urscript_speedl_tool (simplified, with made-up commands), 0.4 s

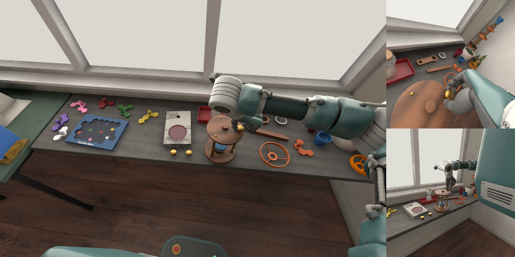R 167 463 353, -2 100 2, 95 1 33, 19, tips 14 29 124, 24 62 125, 6 63 125, -10 42 56, -22 41 51. Base. Camera 661, 0 80 60, 100 0 0

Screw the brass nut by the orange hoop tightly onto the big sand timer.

speedl(in_tool([0.001, -0.002, -0.002, -0.02, 0.00, 1.28]), a=5)
rq_move(245)
set_thumb([0.000, 0.000, 0.000])
set_index([0.000, 0.000, 0.000])
set_middle([0.000, 0.000, 0.000])
set_ring([0.000, 0.000, 0.000])
set_little([0.000, 0.000, 0.000])
set_base([0.000, 0.000, 0.000])
